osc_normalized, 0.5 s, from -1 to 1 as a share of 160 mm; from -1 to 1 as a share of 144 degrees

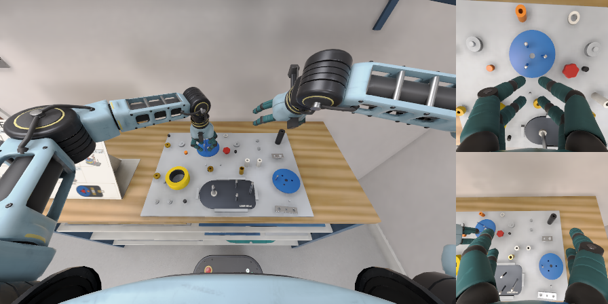R 501 -151 279, 60 0 -80, 0 -100 0, 112, tips 19 -66 131, 19 66 131, -19 66 131, -19 -66 131. L 546 95 95, 10 0 -99, 3 -100 0, 18, tips 19 17 131, 19 -18 132, -19 -17 131, -19 17 131. Base. Head 0 52. Camera 130 -1 576, 62 0 -78, 0 -100 0

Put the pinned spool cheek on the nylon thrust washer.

[0.000, 0.000, 0.000, 0.000, 0.000, 0.000, -1.00, 0.000, 0.000, 0.000, 0.000, 0.000, 0.000, 0.000, 0.000, 0.000, 0.000, 0.000, 0.000, 0.184, 0.042, -0.020, 0.001, 0.024, -0.003, 0.68, 0.000, 0.000, 0.000, 0.000, 0.000, 0.000, 0.000, 0.000, 0.000, 0.000, 0.000, 0.000, 0.000, 0.000, 0.000, 0.000, 0.000]
